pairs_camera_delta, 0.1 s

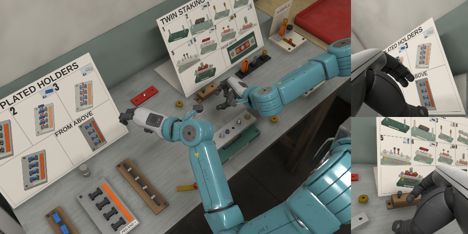R 142 -58 1169, -50 42 76, -2 -88 47, 24, tips 15 20 124, 15 74 125, 6 44 73. L -110 21 1026, -40 22 89, 85 45 27, 49, tips 15 -15 124, 21 -79 125, 4 -79 125. Base. Camera 1006, -2 -59 -81

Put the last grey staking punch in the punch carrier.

R: position x=-11 y=-36 z=+44 rotation rx=-3.2 ry=-0.3 rz=+4.3 grip=-1 thumb thumb_x=+0 thumb_y=+0 thumb_z=+0 index index_x=+0 index_y=+0 index_z=+0 middle middle_x=+0 middle_y=+0 middle_z=+0 | L: position x=+0 y=-1 z=+0 grip=+1 thumb thumb_x=+0 thumb_y=+0 thumb_z=+0 index index_x=+0 index_y=+0 index_z=+0 middle middle_x=+0 middle_y=+0 middle_z=+0 | base forward=+0 left=+0 turn_left=+0.0
